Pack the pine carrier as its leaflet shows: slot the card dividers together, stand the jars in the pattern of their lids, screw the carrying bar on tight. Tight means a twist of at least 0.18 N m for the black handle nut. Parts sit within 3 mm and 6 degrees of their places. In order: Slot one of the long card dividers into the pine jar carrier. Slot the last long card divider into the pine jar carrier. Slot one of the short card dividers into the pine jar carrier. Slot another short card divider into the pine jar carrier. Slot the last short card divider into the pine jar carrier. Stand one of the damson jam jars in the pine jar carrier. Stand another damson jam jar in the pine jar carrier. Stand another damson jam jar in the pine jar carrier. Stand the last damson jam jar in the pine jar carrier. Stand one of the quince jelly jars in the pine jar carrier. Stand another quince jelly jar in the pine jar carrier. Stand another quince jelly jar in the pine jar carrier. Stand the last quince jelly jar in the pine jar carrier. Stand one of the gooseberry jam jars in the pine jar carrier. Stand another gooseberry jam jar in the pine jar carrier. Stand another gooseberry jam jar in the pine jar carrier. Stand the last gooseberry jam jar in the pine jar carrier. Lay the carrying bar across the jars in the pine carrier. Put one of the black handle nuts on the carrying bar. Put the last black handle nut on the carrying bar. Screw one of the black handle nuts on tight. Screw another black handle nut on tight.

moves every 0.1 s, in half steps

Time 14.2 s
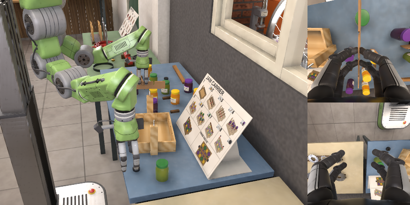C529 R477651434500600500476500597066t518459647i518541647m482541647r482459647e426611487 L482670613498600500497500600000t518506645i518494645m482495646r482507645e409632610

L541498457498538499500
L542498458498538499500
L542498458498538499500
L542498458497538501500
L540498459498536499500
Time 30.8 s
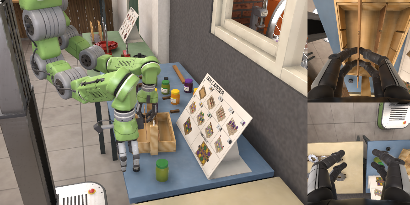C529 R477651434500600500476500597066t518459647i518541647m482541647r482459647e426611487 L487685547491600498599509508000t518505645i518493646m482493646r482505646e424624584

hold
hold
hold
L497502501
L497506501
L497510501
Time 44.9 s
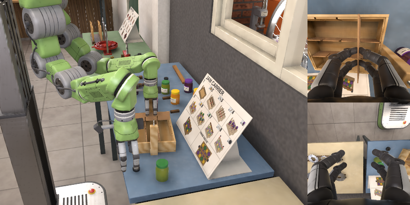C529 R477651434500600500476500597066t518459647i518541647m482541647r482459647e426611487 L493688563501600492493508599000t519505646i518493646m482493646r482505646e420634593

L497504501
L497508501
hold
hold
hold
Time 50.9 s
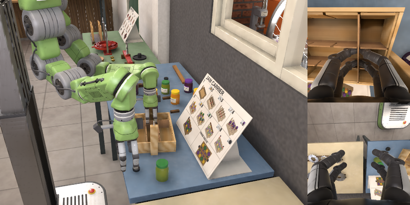C529 R477651434500600500476500597066t518459647i518541647m482541647r482459647e426612487 L493699562503600493493507600000t519505646i518493645m482493646r482506646e419637593

L495492502
L495470502
L497452501
L497446501
L496450503
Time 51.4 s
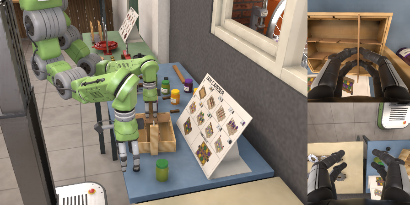C529 R477651434500600500476500597066t518459647i518541647m482541647r482459647e426612487 L493690563504600493493507600000t519505646i518493645m482493646r482506646e419637593

L497456501
L499474502
L500490500
hold
hold
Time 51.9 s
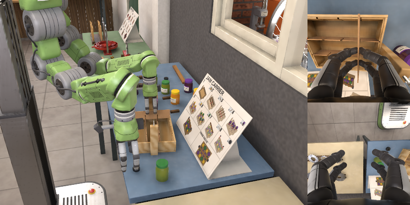C529 R477651434500600500476500597066t518459647i518541647m482541647r482459647e426612487 L493685562503600494493507600000t519505646i518493645m482493646r482506646e419636593

L497504501503500499500
L497508501505500498500
L497510501
L499508502
L499506502
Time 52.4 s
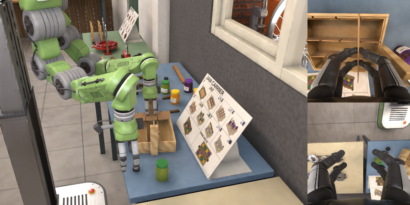C529 R477651434500600500476500597066t518459647i518541647m482541647r482459647e426612487 L493687562504600496493504600000t519505646i518493645m482493646r482506646e419636592

hold
L496502503
hold
L496504503
L497508501
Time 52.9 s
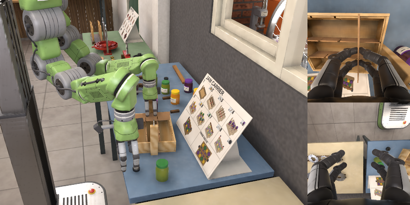C529 R477651434500600500476500597066t518459647i518541647m482541647r482459647e426612487 L493689563504600496493504600000t519505646i518493645m482493646r482506646e419636592

hold
hold
hold
L499514502
L499528502
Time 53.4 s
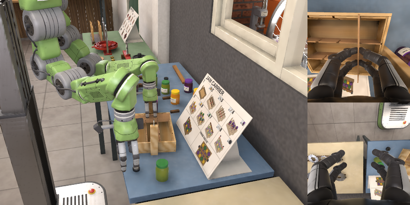C529 R477651434500600500476500597066t518459647i518541647m482541647r482459647e426612487 L493691563504600496493504600000t519505646i518493645m482493646r482506646e419637592

L497536501
L497536501
L499530502
L497522501i500535475r500465475
L496512503
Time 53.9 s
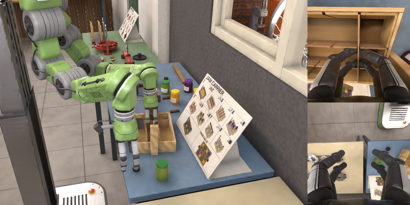C529 R477651434500600500476500597066t518459647i518541647m482541647r482459647e426612487 L494699562504600496493504600000t519505646i518493645m482493646r482506646e419637593

hold
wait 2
L495504502t500487494i500520490m500520490r500480490
Lt500499500i500501500m500501500r500499500
Lt500501500i500499500m500499500r500501500
L495504502t500501500i500499500m500499500r500501500
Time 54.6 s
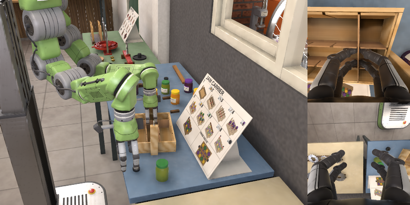C529 R477651434500600500476500597066t518459647i518541647m482541647r482459647e426612487 L494699563504600496493504600000t519507646i518491646m482491647r482508647e419637593

Lt500502499i500499499m500499499r500501499
L497500501t500502499i500498499m500498499r500502499
L497478501t500510500i500491501m500491500r500510500
L496452500499500502500t500513501i500486501m500487500r500515500
L492438498i500490502m500490501r500511501
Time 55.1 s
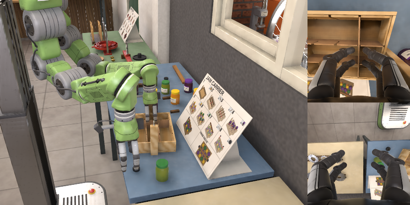C529 R477651434500600500476500597066t518459647i518541647m482541647r482459647e426612487 L493693562503600496493505600022t519519646i518481646m482482646r482518646e419637593

L487438496501500503500
L470446492501504503500i500499500
L458454491501508503500
L447468499500516504500
L443476512500524504500
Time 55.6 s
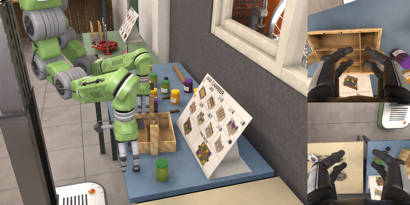C529 R477651434500600500476500597066t518459647i518541647m482541647r482459647e426612487 L484681561501600496502504600027t519521647i518478646m482479647r482521647e415637593

L444484537500528504500
L445490562498530504500
L451494583498532504500
L459498598500532504500
L468500607500530504500
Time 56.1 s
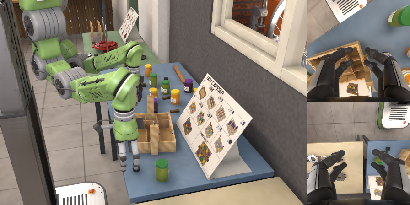C529 R477651434500600500476500597066t518459647i518541647m482541647r482459647e426612487 L472679581498600494529506595027t519521647i518478646m482479647r482521647e402639601

L476502609500530504500
L482504611501532503500
L486506611499532502500
L488506612499530502500
L488506612501530503500
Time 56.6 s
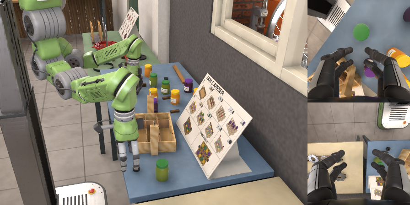C529 R477651434500600500476500597066t518459647i518541647m482541647r482459647e426612487 L468680610494600494555508583027t519521647i518478646m482479647r482521647e397637608

L488504612501530503500
L488504612499528502500
L491506611499528502500
L491506611501530503500
L490504613501530503500
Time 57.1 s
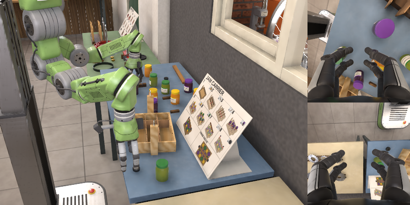C529 R477651434500600500476500597066t518459647i518541647m482541647r482459647e426612487 L466682640490599494575511566027t519521647i518478646m482479647r482521647e401633615

L490504613499530502500
Re500502500 L490506613499530502500e528474543
L491506611499530502500
L491508611499530502500
L489510610499530502500
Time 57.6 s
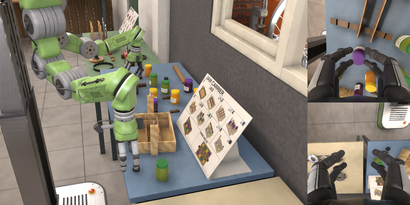C529 R477651434500600500476500597066t518459647i518541647m482541647r482459647e426612487 L464684669486599494589515543027t519521647i518478646m482479647r482521647e409627627

L491510611499532502500
L492512609499530502500
L491516600500522500500
L492520585500512500500
L494524557
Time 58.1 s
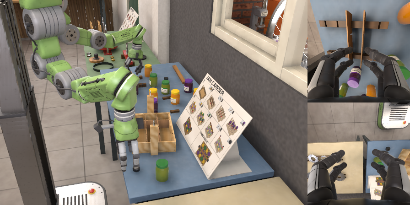C529 R477651435500600500476500597066t518459647i518541647m482541647r482459647e426612487 L463689694483598494595518524027t519521647i518478646m482479647r482521647e417621644

L496526531
L496518513
hold
hold
hold
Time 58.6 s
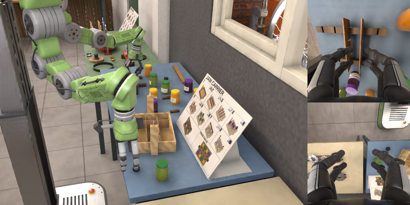C529 R477651434500600500476500597066t518459647i518541647m482541647r482459647e426612487 L463692697484599495595517524027t519521647i518478646m482479647r482521647e418620647

hold
hold
L498500499
L499500497
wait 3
L498514499t500495500i500504500m500506500r500494500
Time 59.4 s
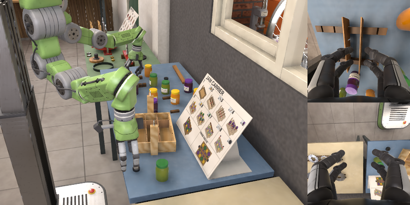C529 R477651434500600500476500597066t518459647i518541647m482541647r482459647e426612487 L463692697484599495595517524027t519521647i518478646m482479647r482521647e418621646

L498528499
L496532498t500495500i500504500m500506500r500494500
L498526499t500495500i500504500m500506500r500494500
L498518499t500495500i500504500m500506500r500494500
L498508499t500495500i500504500m500506500r500494500
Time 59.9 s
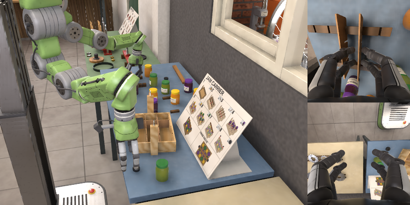C529 R477651434500600500476500597066t518459647i518541647m482541647r482459647e426612487 L463699697484599495595517524013t519513647i518484646m482487647r482513647e419622647

Lt500495500i500504500m500506499r500494499
Lt500495500i500504500m500506499r500494499
Lt500495500i500504500m500505500r500495500
Lt500497500i500504500m500501500r500499500
Lt500500499i500504500m500500499r500500499
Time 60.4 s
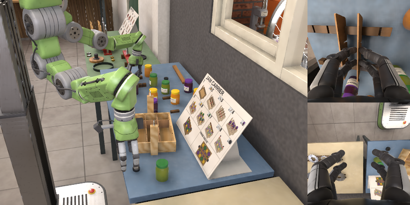C529 R477651434500600500476500597066t518459647i518541647m482541647r482459647e426612487 L463699697484599495596517524002t519507647i518490646m482491648r482508647e419622647

Lt500501499i500505500
L497494501t500494497i500506497m500510496r500491496
L497486501t500483492i500519489m500524488r500476488
L498476499t500474485i500531479m500535478r500465477
L498470499t500473483i500534476m500538474r500463474
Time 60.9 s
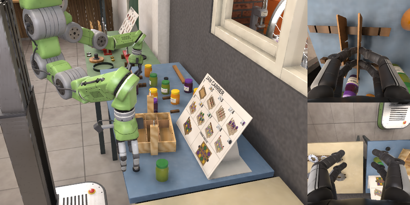C529 R477651434500600500476500597066t518459647i518541647m482541647r482459647e426612487 L463697697484599495596517524000t519506646i518493645m482493646r482506646e418622646

L498470499r500464475
L498474499t500475484
L498486499
L498496499
hold
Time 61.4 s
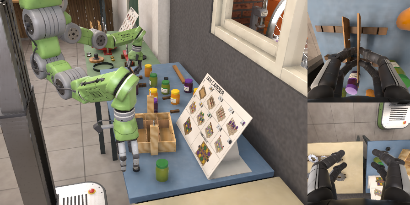C529 R477651434500600500476500597066t518459647i518541647m482541647r482459647e426612487 L463692697484599495596517524000t519505645i518493645m482493646r482505646e418621646

hold
L501476494
L505452485502500501500
L515444465503494499500
L521450443502488501500
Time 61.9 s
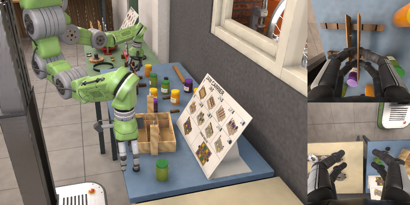C529 R477651435500600500476500597066t518459647i518541647m482541647r482459647e426612487 L465684693484599496595516526000t519505645i518493645m482493646r482506646e418620643

L522462422502478501500
L521470406500470500500
L514480393500468500500
L507488390500470500500
L499494388499470502500
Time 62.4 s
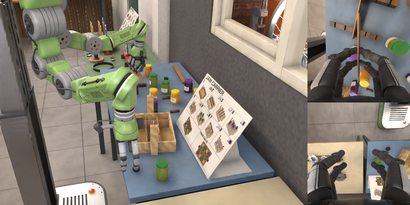C529 R477651434500600500476500597066t518459647i518541647m482541647r482459647e426612487 L469677668486599495586515549000t519505645i518493645m482493646r482506646e413623630

L496498389499472502500
L496500389500472500500
L496502389498472499500
L491502389498474499500
L487502389500474500500
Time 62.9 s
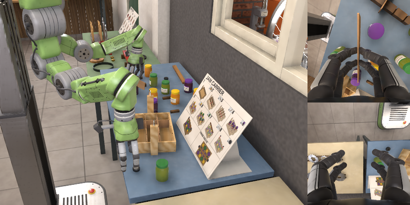C529 R477651434500600500476500597066t518459647i518541647m482541647r482459647e426612487 L468677638488599493571513569000t519505645i518493645m482493646r482506646e404629617

L482500391500474500500
L477500391498474499500t500475485i500535476
L477502391498474499500
L477502391500474500500
L484502390500476500500
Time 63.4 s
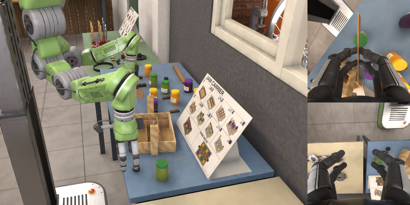C529 R477651434500600500476500597066t518459647i518541647m482541647r482459647e426612487 L463677609491599492553511584000t519505646i518493645m482493646r482506646e394634609

L491500389498474499500
L501500392498474499500
L510502392498474499500
L523502393499472497500
L534502397499472497500
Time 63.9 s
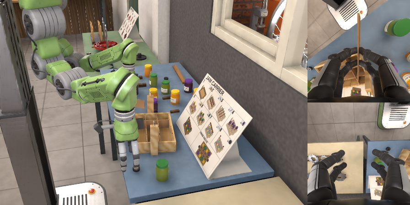C529 R477651434500600500476500597066t518459647i518541647m482541647r482459647e426612487 L465677579495599492531510595000t519505646i518493645m482493646r482506646e397640603

L546502400499472497500
L553502404501472498500
L560502409499472497500
L562502412499474497500
L566504414500474496500
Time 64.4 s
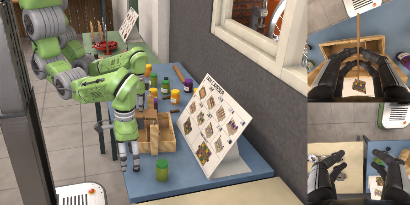C529 R477651434500600500476500597066t518459647i518541647m482541647r482459647e426612487 L480679554497600492507508599000t519505646i518493645m482493646r482506646e414637591

L568504415500474496500
L562508423498482495500
L553514432498490495500
L533522454499496497500
L519524474
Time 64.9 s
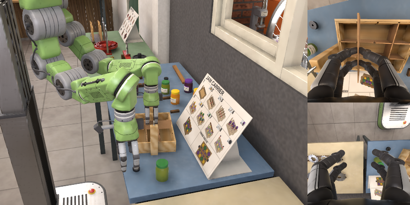C529 R477651434500600500476500597066t518459647i518541647m482541647r482459647e426612487 L495683534500600493493506600000t519505646i518493645m482493646r482506646e428627578

L507516490
hold
hold
hold
Li500535475
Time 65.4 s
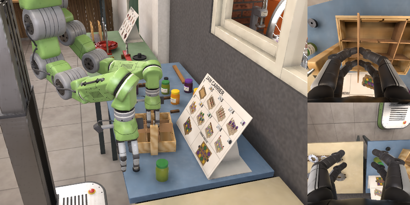C529 R477651434500600500476500597066t518459647i518541647m482541647r482459647e426612487 L496685533501600493493507600000t519505646i518493645m482493646r482506646e429626578

hold
L499502502499500497500
L499506502500502496500
L497508501
L497508501
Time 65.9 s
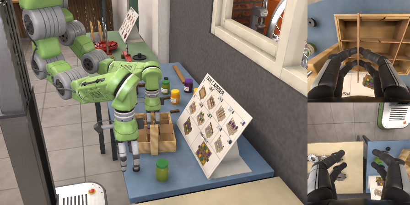C529 R477651434500600500476500597066t518459647i518541647m482541647r482459647e426612487 L496687533502600493494507600000t519505646i518493645m482493646r482506646e428626578

L499508502
hold
L496502503
L496502503501500498500
L496504503
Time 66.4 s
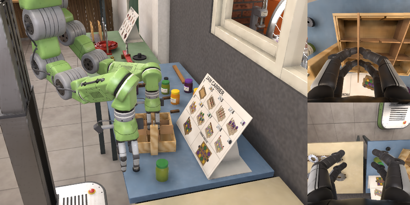C529 R477651434500600500476500597066t518459647i518541647m482541647r482459647e426612487 L496688533503600493494507600000t519505646i518493645m482493646r482506646e428626578

L497508501
L497512501
hold
hold
hold
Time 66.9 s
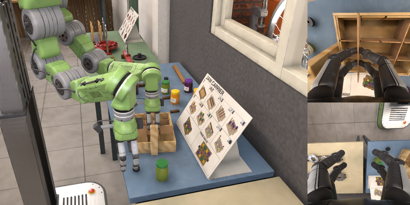C529 R477651434500600500476500597066t518459647i518541647m482541647r482459647e426612487 L496688533503600493494507600000t519505646i518493645m482493646r482506646e429626577

L496502503
L496496505
L496496503
hold
hold
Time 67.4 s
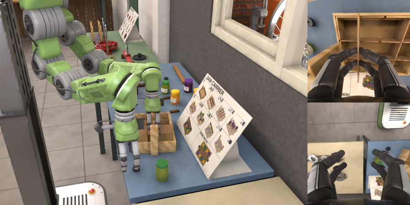C529 R477651434500600500476500597066t518459647i518541647m482541647r482459647e426612487 L496687533503600493494507600000t519505646i518493645m482493646r482506646e428627578

hold
hold
L496496503
hold
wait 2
L495500502
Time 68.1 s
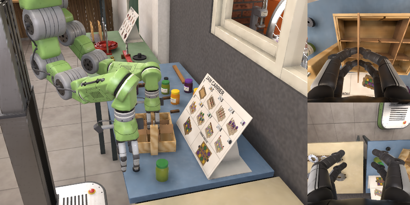C529 R477651434500600500476500597066t518459647i518541647m482541647r482459647e426612487 L496687533503600493494507600000t519505646i518493645m482493646r482506646e428627578

L495500502501500498500
L497502501
L497502501
L496502503
L498502504
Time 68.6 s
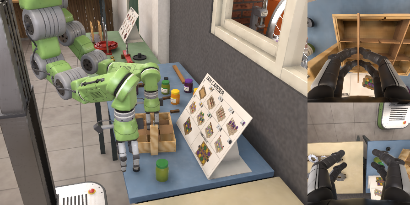C529 R477651434500600500476500597066t518459647i518541647m482541647r482459647e426612487 L496688533503600494494507600000t519505646i518493645m482493646r482506646e427627578

L499504502
L497508501
hold
hold
hold
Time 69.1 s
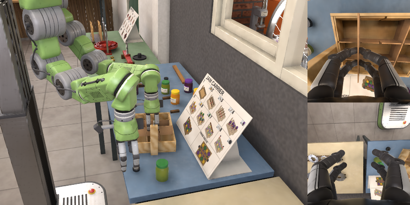C529 R477651434500600500476500597066t518459647i518541647m482541647r482459647e426612487 L496689533503600494494506600000t519505646i518493645m482493646r482506646e427627578

L497512501
L497528501m500536475
L497536501
L497536501
L496530503
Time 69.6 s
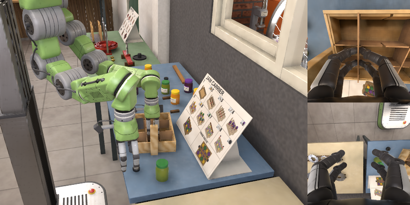C529 R477651434500600500476500597066t518459647i518541647m482541647r482459647e426612487 L496696533503600494494506600000t519505646i518493645m482493646r482506646e428627577

L496522503
L496512503
hold
hold
hold
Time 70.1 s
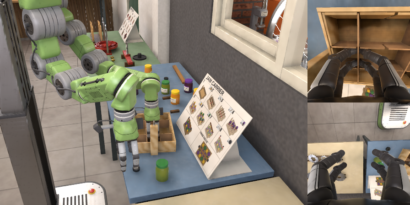C529 R477651434500600500476500597066t518459647i518541647m482541647r482459647e426612487 L496699533503600494494507600000t519505646i518493645m482493646r482506646e428627577

L497506501
L496510503
L496510503
hold
hold
L496490503
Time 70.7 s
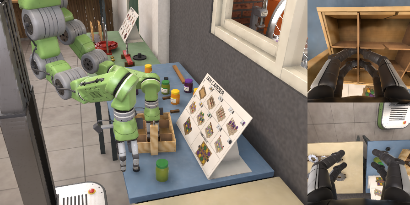C529 R477651434500600500476500597066t518459647i518541647m482541647r482459647e426612487 L496699533503600493494507600000t519505646i518493645m482493646r482506646e429626577

L496470503
L497452501
L496446503
L497448501
L497454501
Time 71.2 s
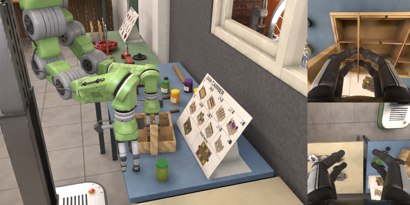C529 R477651434500600500476500597066t518459647i518541647m482541647r482459647e426612487 L496689533504600493494507600000t519505646i518493645m482493646r482506646e427627578

L497472501
hold
hold
hold
L497504501503500499500
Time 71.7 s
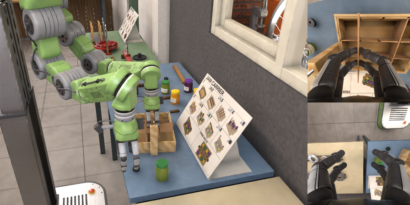C529 R477651434500600500476500597066t518459647i518541647m482541647r482459647e426612487 L496685533504600494494507600000t519505646i518493645m482493646r482506646e428627578

L496508500504500495500
L496510500
L497510501
L497506501
L497504501
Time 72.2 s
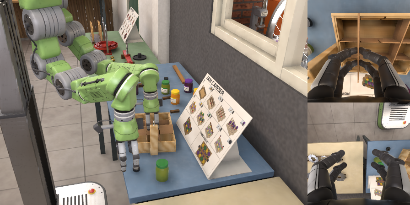C529 R477651434500600500476500597066t518459647i518541647m482541647r482459647e426612487 L496688533505600496494505600000t519505646i518493645m482493646r482506646e427627577

hold
L497500501
L497504501
L496508503
hold
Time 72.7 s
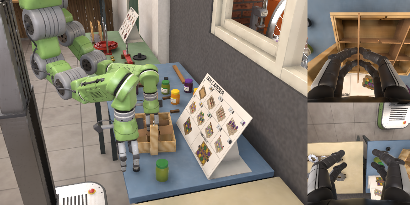C529 R477651434500600500476500597066t518459647i518541647m482541647r482459647e426612487 L496689533506600496495505600000t519505646i518493645m482493646r482506646e427627577

hold
hold
L499494502t499475484i501535474m501536476
L499488502
L497488501
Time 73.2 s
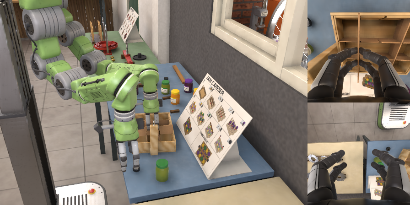C529 R477651434500600500476500597066t518459647i518541647m482541647r482459647e426612487 L496688533506600496494505600000t518505646i518493645m482493646r482506646e427628577

hold
hold
hold
L498500504501498498500
L498500504503498499500
L497502501
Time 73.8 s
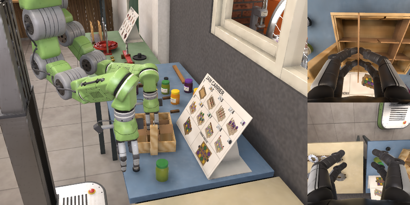C529 R477651434500600500476500597066t518459647i518541647m482541647r482459647e426612487 L496688533506600497494504600000t518505646i518493645m482493646r482506646e427627577

L497502501
L497502501
hold
L497504501
L496508503
